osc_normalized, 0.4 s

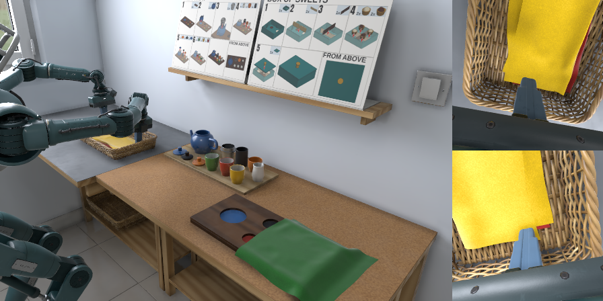R 568 -29 33, 0 22 -98, 100 0 0, 0. L 550 214 85, 0 -10 -99, -100 -2 0, 0. Base. Camera -206 -1321 631, 66 64 -40, 70 -72 1

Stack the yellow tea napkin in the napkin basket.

[0.004, 0.007, -0.009, 0.000, 0.000, 0.000, 1.00, 0.000, 0.000, 0.000, 0.000, 0.000, 0.000, 1.00, 0.000, 0.000, 0.000]
